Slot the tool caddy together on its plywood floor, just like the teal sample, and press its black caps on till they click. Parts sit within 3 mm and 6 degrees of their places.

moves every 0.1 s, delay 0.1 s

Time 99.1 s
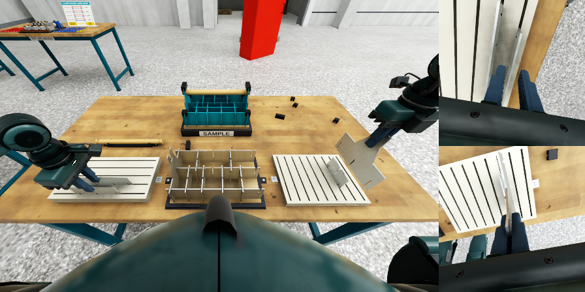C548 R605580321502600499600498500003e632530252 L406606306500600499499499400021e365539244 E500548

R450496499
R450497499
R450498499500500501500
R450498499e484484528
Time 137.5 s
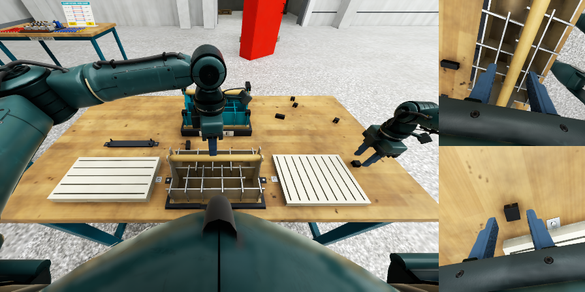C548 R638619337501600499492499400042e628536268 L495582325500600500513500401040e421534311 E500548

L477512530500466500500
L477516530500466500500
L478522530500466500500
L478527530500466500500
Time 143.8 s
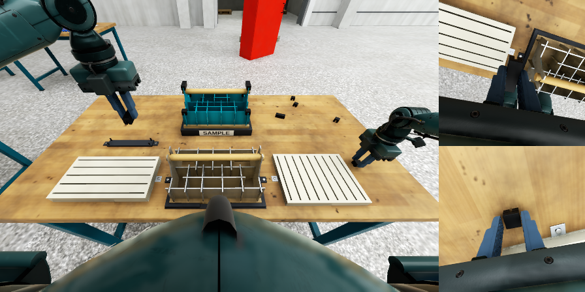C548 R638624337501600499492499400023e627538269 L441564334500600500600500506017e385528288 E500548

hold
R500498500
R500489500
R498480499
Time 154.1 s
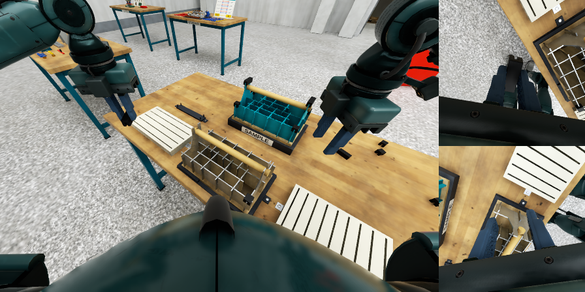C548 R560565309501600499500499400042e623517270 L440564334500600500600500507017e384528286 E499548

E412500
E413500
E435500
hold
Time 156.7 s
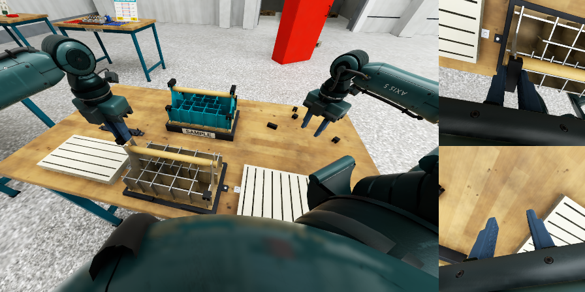C548 R582593350501600499550498413042e622544287 L430581331499600500597500477017e392534267 E474548

R544520517
R545520517500499500500
R545520518500498499500
R544520518
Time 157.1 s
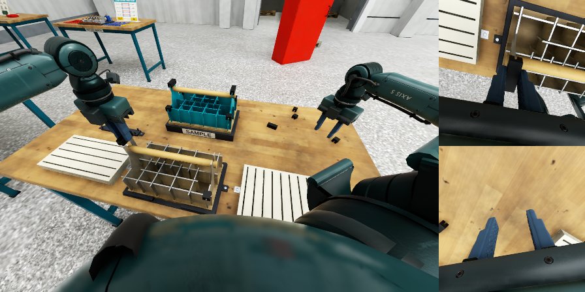C548 R604603358501600498552498415042e622544286 L431581331499600500597501476017e392534267 E474548

R543520518501499500500 L500500500
R543520518501498500500
R542520518
R539519517
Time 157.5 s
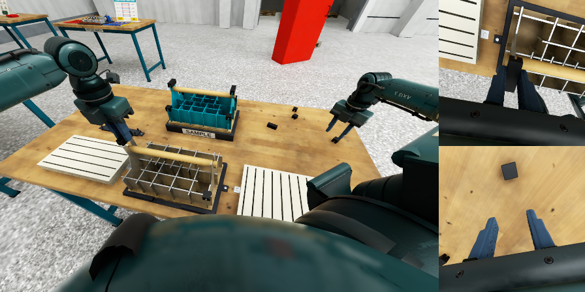C548 R624612365501600498555498416042e620541291 L431581331499600500597501477017e392534267 E474548

R528517513501499499500
R516514508
R506508504
R501503502500500500500
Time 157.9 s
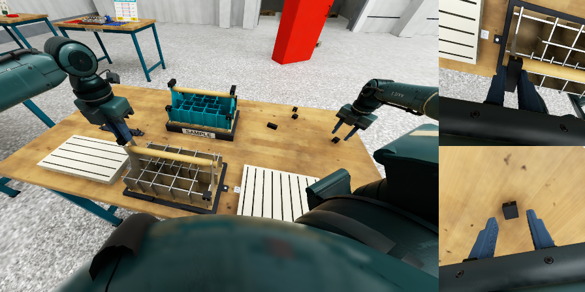C548 R635619369501600499555498417042e616539300 L431581331499600500597501477017e392534267 E474548

hold
hold
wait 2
R499500500
hold
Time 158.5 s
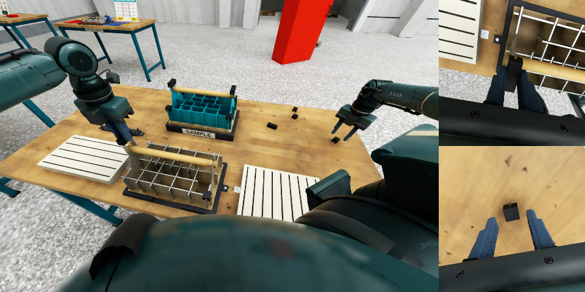C548 R635619369501600499556498417042e615539302 L431581331499600500597501477017e392534267 E474548

hold
hold
L500503500500500499500
L500507500501500499500
L500509500
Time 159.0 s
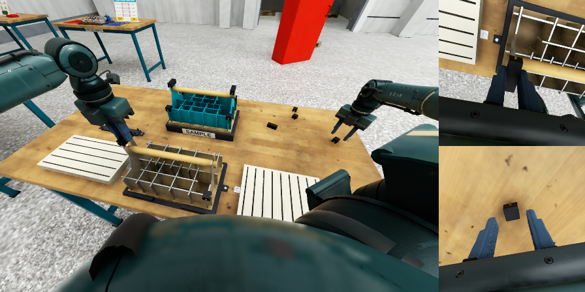C548 R635619369501600499556498417042e615539302 L431582331500600500597500477017e392534267 E474548

L500509500
L500509500
L500510500
L500511500
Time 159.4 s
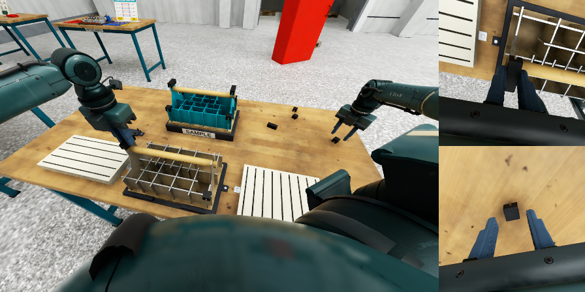C548 R635619369501600499556498417042e615539302 L431586331500600501597500476017e392536266 E474548

L500511500
L500512500
R499501501
L500507500
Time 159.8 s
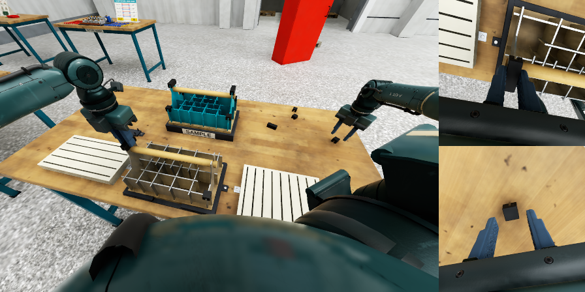C548 R635619370501600499556498417042e615539302 L431587332500600501597500477017e391537267 E474548

L500503500
L500499500
L500495500
hold
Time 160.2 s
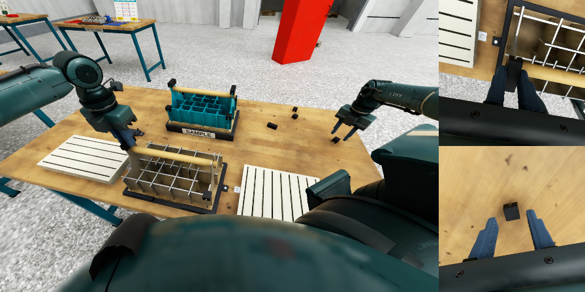C548 R635619369501600499556498417042e615539301 L431587331500600501597500477017e392537266 E474548

hold
hold
R501505500 L500501500
R501511500 L500503500500500500520
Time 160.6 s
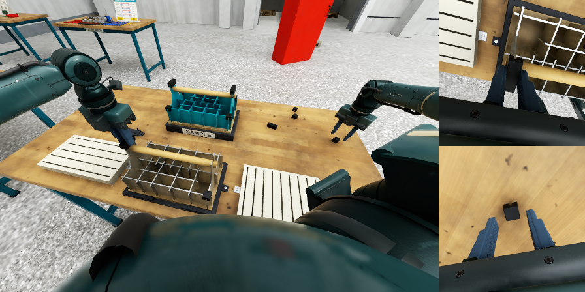C548 R635619370501600499556498417042e615539301 L431586331500600501597500476017e392537266 E474548

R501513500500501500500 L500503500
R500511501
R501506500
hold
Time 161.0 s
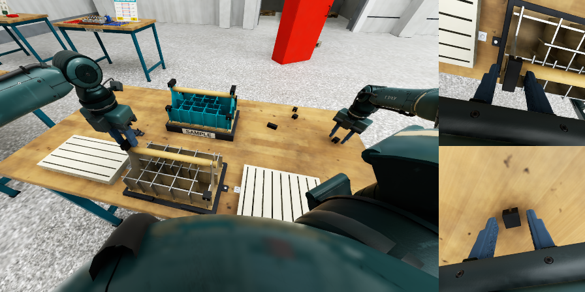C548 R635624370501600499555498416042e613540304 L431587331500600501597500476037e392537266 E474548

R500500500
R499500500500500500460
R499500500500500500460
R500500500500500500464
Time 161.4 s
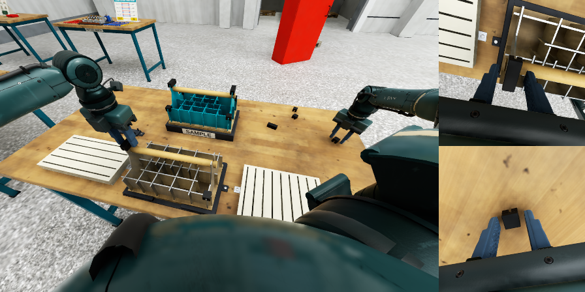C548 R635624369501600499555498416032e613540304 L431587331500600501597500476037e392537266 E474548

hold
hold
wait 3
L500498500
L500490500
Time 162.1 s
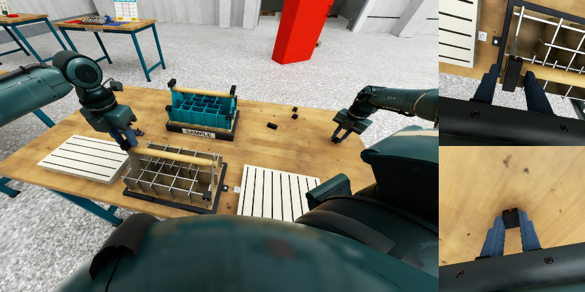C548 R635624369501600499555498416021e613540304 L431587331500600501597500477037e392537266 E474548

L499480499e501487501
L495472491e495483494
L488469480500500500540
R500500500 L480477468500500500540
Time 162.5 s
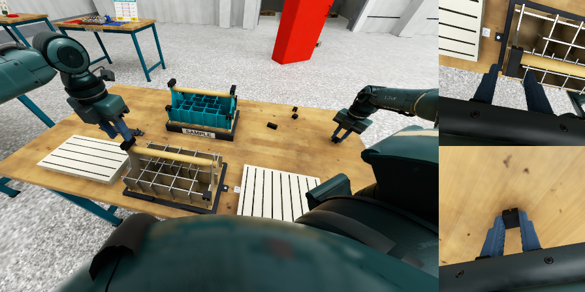C548 R635624369501600499555498416021e613540304 L429577328500600501597500477039e391533265 E474548

R500498500 L474489460500500500540
R500490500 L472495456499500500540
R497480499 L472496456499500500540
R486473496500499500500 L472495455499500500540e478499454
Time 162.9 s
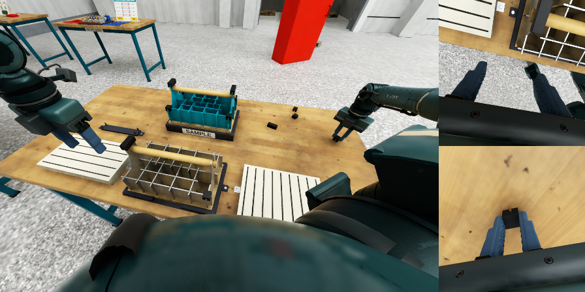C548 R635621369501600499555498416021e614540303 L418572311500600501597500477075e379531251 E474548

R472470492500497500500 L472495455e481499452
R461475489500496500500 L472496456e484501450
R454483487500495500500 L472496456
R451488486499495500500 L472495456
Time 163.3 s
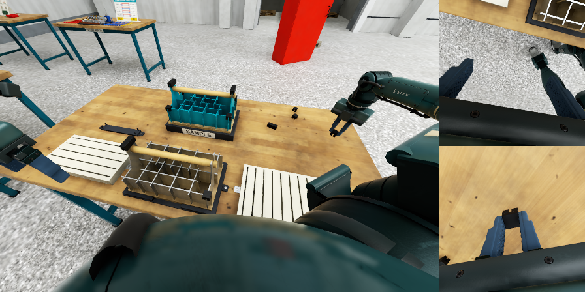C548 R621610366502600500559499419021e619540294 L405570292500600501597500477110e371531230 E474548

R451488486499495501500 L473495456
R451488486499495501500 L472495456
R450488485500494501500 L472495456
R450488485500494501500 L472496456
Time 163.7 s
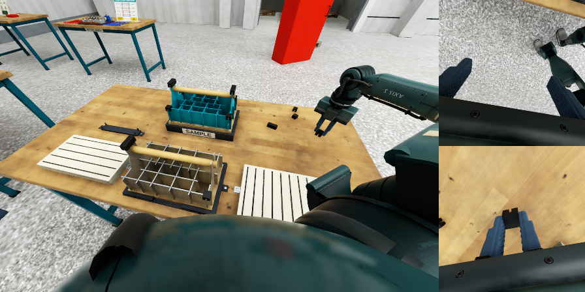C548 R600604360502600499565498424021e621541289 L393567273500600501597500477110e368533207 E474548

R451488486499495501500 L473495456
R451488486499495500500 L474495458
R450488486499495500500 L475496461
R450488486500495501500 L480497469
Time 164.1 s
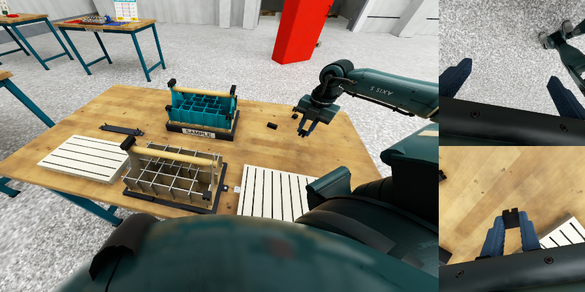C548 R578599354502600500571498429021e620540292 L381565254500600501597500476110e372535186 E474548

R451488486500495501500 L487498479
R451488486499495500500 L494499490
R451488487499494500500
R451488486500494500500e481489526
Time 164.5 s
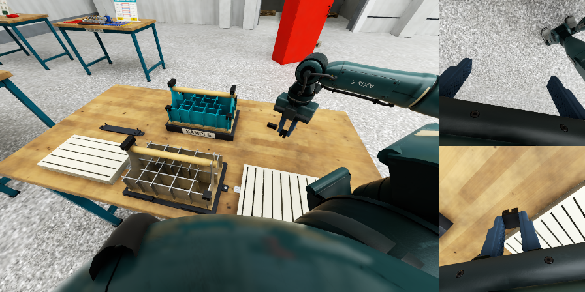C548 R556593349502600500576498435021e615537301 L376564247500600500597500477110e376537176 E474548

R451487486500495501500e477485528
R451487486500495501500 L500500500
R451488486500495500500
R451488486499495500500
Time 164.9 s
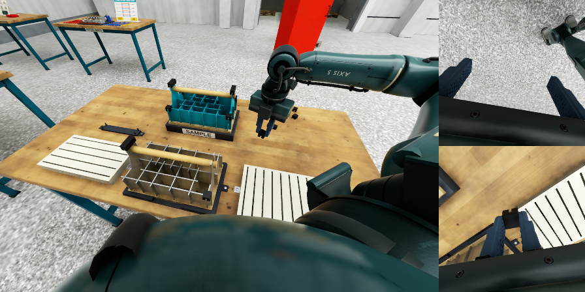C548 R535588343502600500581499441021e606532313 L376564247500600500597500477110e376537176 E474548

R451487486499495501500
R451487486500495501500
R451487486500495501500e457483522
R451487487500495501500e455483519
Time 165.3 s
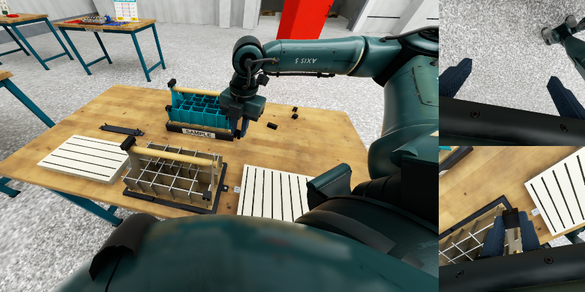C548 R513582337501600500585499447021e589526326 L376564247500600500597500477110e376537176 E474548

R451488487500494500500e454485516
R451492486500494500500
R450496486500495501500
R450499486500495501500
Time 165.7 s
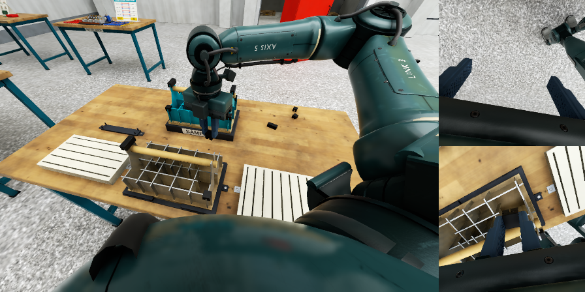C548 R494578332502600500589498454021e568519333 L376564247500600500597500477110e376536176 E474548

R450501485500495501500
R449502485500495501500
R449502486500494500500e448497496
R450502486500494500500
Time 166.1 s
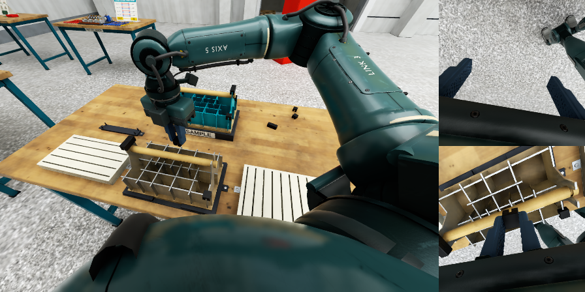C548 R469578325501600500592499462021e546519336 L376564247500600500597500477110e376536176 E474548

R450502486501495501500
R450504486501495501500
R451507487500495501500
R454516487500495501500
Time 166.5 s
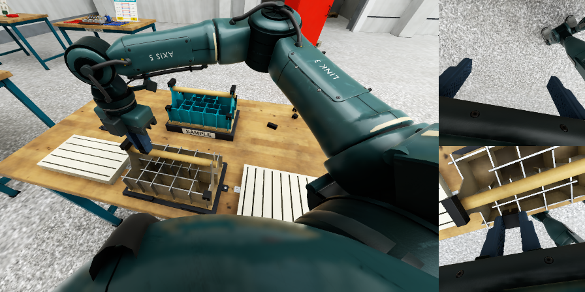C548 R447580319501600500595499469021e523519331 L376564247500600500597500477110e376536176 E474548

R458525489500495500500
R465534491500496500500
R473538493501497501500
R483533496
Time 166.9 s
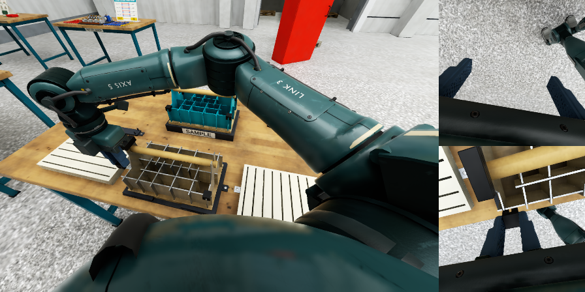C548 R430592314502600500597498476021e505527323 L376564247500600500597500477110e376536176 E474548

R491523499
R497512500
hold
hold
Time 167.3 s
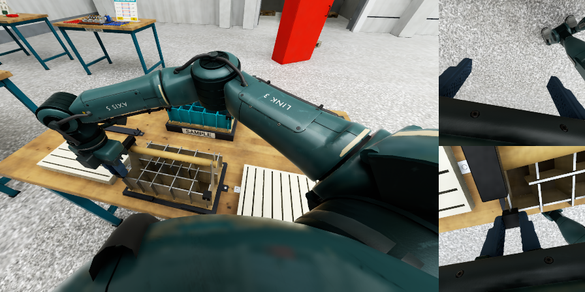C548 R426600313501600501597499477021e500533320 L376564247500600500597500477110e376536176 E474548

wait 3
R500500501
R500499501
hold
hold
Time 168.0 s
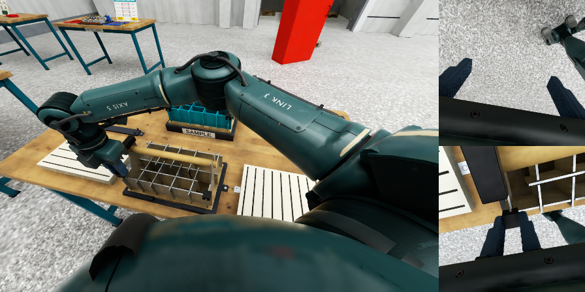C548 R426600313501600501597499477021e500533321 L376564247500600500597500477110e376536176 E474548

hold
R501504500
R501507500
R500508500
R500508500
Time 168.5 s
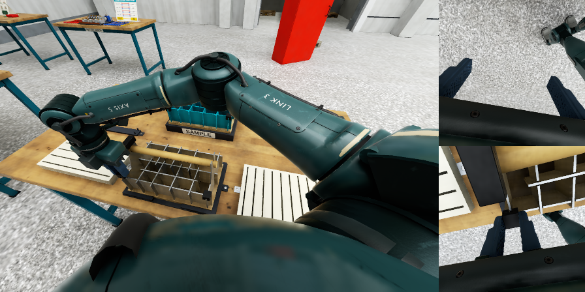C548 R426601313501600501597499477021e500533321 L376564247500600500597500477110e376536176 E474548

R500509499
R500510500
R500510500
R500510500
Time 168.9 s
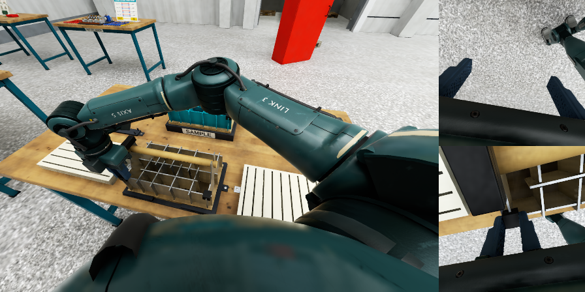C548 R426605313501600501597500477021e500536321 L376564247500600500597500477110e376536176 E474548

R501509500
hold
R501506501500500499500
R501502500 L499500501
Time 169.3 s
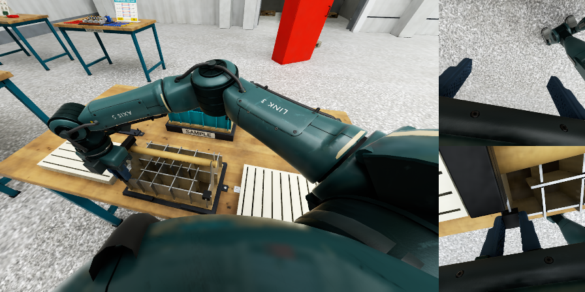C548 R426606313500600501597500477021e499536321 L376564247500600500597500477110e376537176 E474548

R501499500
R501496500
hold
hold
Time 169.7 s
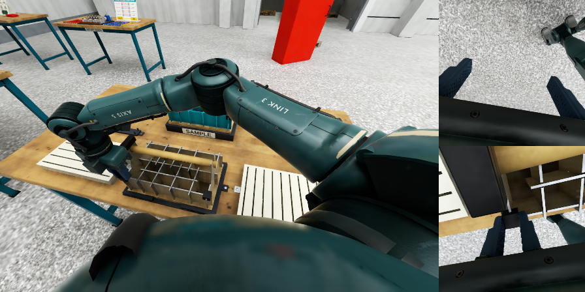C548 R426605313501600501597500477021e500535320 L376564247500600500597500477110e376536176 E474548

hold
R500500500
R500502500500500499521
R501502500
R501501500
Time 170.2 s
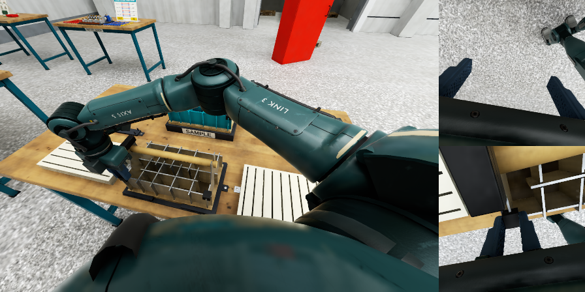C548 R426605313501600501597500477021e499536320 L376564247500600500597500477110e376536176 E474548

hold
hold
hold
R500499500
R500490500
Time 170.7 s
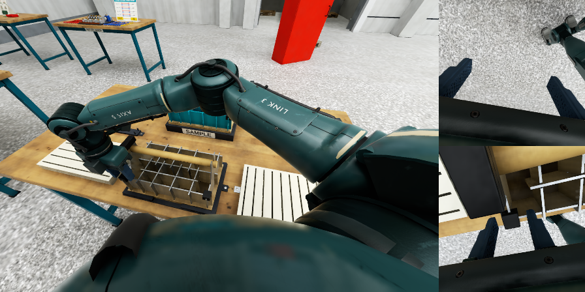C548 R426606313501600501597499477042e499536320 L376564247500600500597500477110e376536176 E474548

R500478501
R504465503500501500500
R510457505500504500495
R517455510500507500500
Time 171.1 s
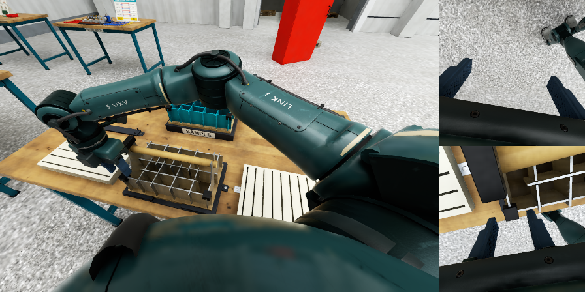C548 R427599313501600501597499476042e501531321 L376564247500600500597500477110e376536176 E474548

R524459514500509500500e527474513
R533471520500513500500e534477516
R540485524499516500500
R544497526499517500500
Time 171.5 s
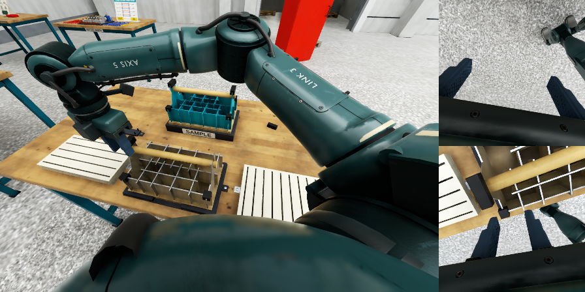C548 R437580320501600501593500462037e512520327 L376564247500600500597500477110e376536176 E474548

R544503527500518499500
R544506527500518499500
R544507526500518500500
R545507526500518500500
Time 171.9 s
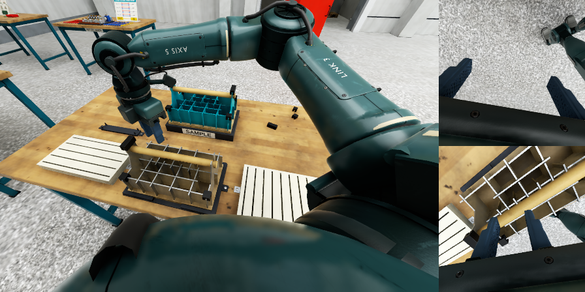C548 R457580331501600501579500439037e531519334 L376564247500600500597500477110e376536176 E474548

R545506527500517499500
R545506527500517499500
R545507527500518500500e540503500
R544507526500518500500e540502497
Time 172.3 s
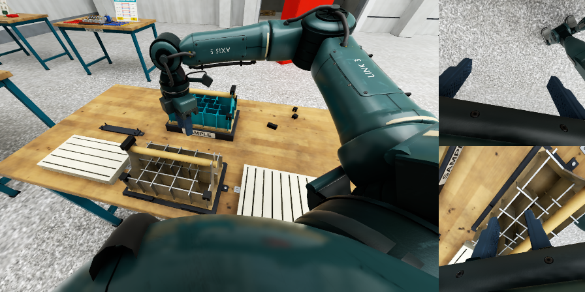C548 R477583343501600501560500420037e551521336 L376564247500600500597500477110e376537176 E474548

R544506526500518500500e538503495
R544506527500517500500e536505494
R545507527500517499500e534507493
R545508527499518499500e531507492
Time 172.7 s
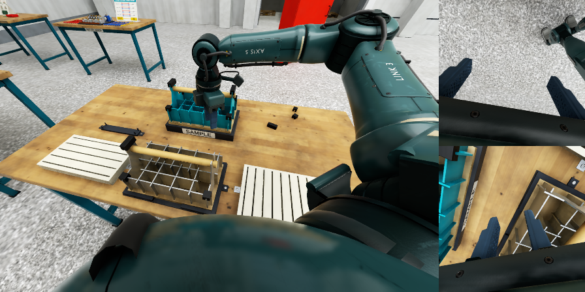C548 R496586354501600500537500407037e568522334 L376564247500600500597500477110e376536176 E474548

R545507527500518500500e528506491
R544507526500518500500
R544508526500518500500
R544510526500517500500
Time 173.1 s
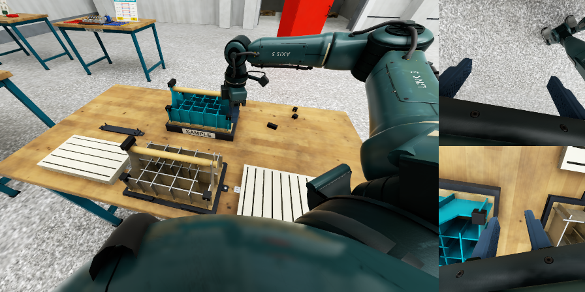C548 R516589365501600500510499400037e582525330 L376564247500600500597500477110e376537176 E474548

R544512527500517500500
R543513527500517499500
R542515526501517499500
R542519525501517500500e509505495
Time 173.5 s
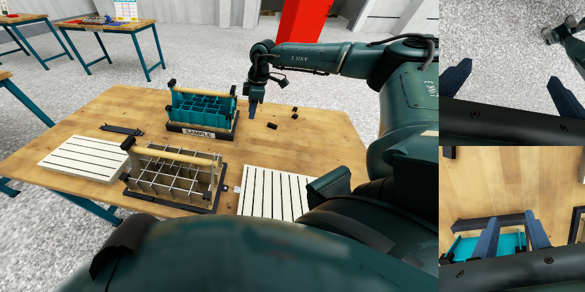C548 R536594377501600499484499401037e590529326 L376564247500600500597500477110e376536176 E474548

R541523523500516500500
R538527523500515500500
R535531522500514500500
R533532520501513500500
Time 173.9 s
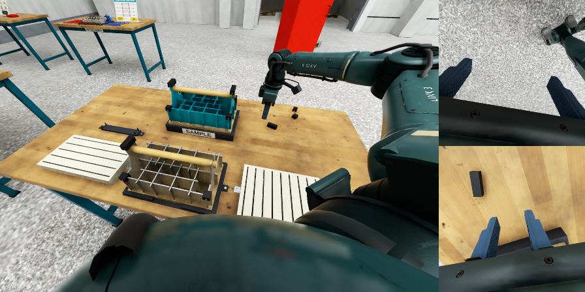C548 R554604387501600499460499408037e592533325 L376564247500600500597500477110e376536176 E474548

R530530518501512499500
R522525513501509499500
R513518508500505500500
R506510504
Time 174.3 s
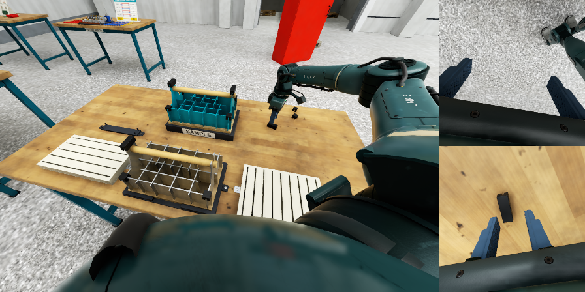C548 R567617394502600499445500417037e589539327 L376564247500600500597500477110e376536176 E474548

hold
hold
hold
R500506500
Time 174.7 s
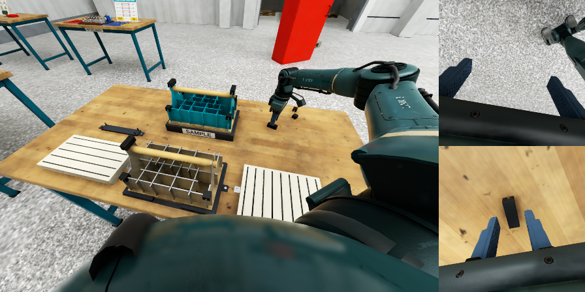C548 R568619395501600499443500418037e588540328 L376564247500600500597500477110e376536176 E474548

R500513501501501500500
R500516501
R500514500
R500508500
